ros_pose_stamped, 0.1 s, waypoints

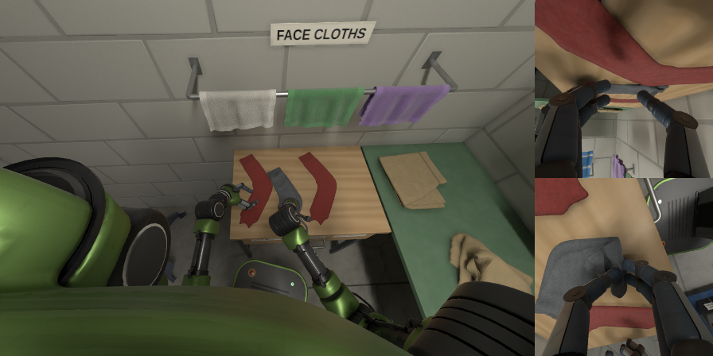R 366 -5 852, 7 -2 -100, -99 14 -8, 1, tips 0 -12 145, 12 6 147, -12 6 148. L 415 167 873, 40 -57 -72, 84 54 4, 36, tips 0 27 145, 12 -26 147, -12 -26 147. Base. Head 14 60. Camera 96 17 1638, 49 12 -87, 24 -97 0
right_pose: {position: {x: 0.3661, y: -0.0055, z: 0.8516}, orientation: {x: -0.655, y: 0.755, z: -0.030, w: 0.023}}
right_gripper: {position: 0.0006}
right_thumb: {thumb_x: 0.0000, thumb_y: -0.0117, thumb_z: 0.1454}
right_index: {index_x: 0.0115, index_y: 0.0057, index_z: 0.1473}
right_middle: {middle_x: -0.0115, middle_y: 0.0062, middle_z: 0.1476}
left_pose: {position: {x: 0.4147, y: 0.1672, z: 0.8732}, orientation: {x: 0.453, y: 0.809, z: -0.164, w: 0.337}}
left_gripper: {position: 0.0364}
left_thumb: {thumb_x: 0.0000, thumb_y: 0.0272, thumb_z: 0.1455}
left_index: {index_x: 0.0115, index_y: -0.0261, index_z: 0.1468}
left_middle: {middle_x: -0.0115, middle_y: -0.0263, middle_z: 0.1469}
base: {forward: 0.0000, left: 0.0000, turn_left: 0.000}
head: {pan: 0.243, tilt: 1.046}

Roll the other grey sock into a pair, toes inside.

right_pose: {position: {x: 0.3765, y: -0.0066, z: 0.8633}, orientation: {x: -0.675, y: 0.734, z: 0.053, w: -0.058}}
right_gripper: {position: 0.0000}
right_thumb: {thumb_x: 0.0000, thumb_y: 0.0165, thumb_z: 0.1294}
right_index: {index_x: 0.0115, index_y: -0.0169, index_z: 0.1349}
right_middle: {middle_x: -0.0115, middle_y: -0.0173, middle_z: 0.1348}
left_pose: {position: {x: 0.4144, y: 0.1674, z: 0.8728}, orientation: {x: 0.457, y: 0.809, z: -0.166, w: 0.332}}
left_gripper: {position: 0.0365}
left_thumb: {thumb_x: 0.0000, thumb_y: 0.0279, thumb_z: 0.1454}
left_index: {index_x: 0.0115, index_y: -0.0263, index_z: 0.1468}
left_middle: {middle_x: -0.0115, middle_y: -0.0265, middle_z: 0.1468}
base: {forward: 0.0001, left: -0.0001, turn_left: 0.000}
head: {pan: 0.248, tilt: 1.047}
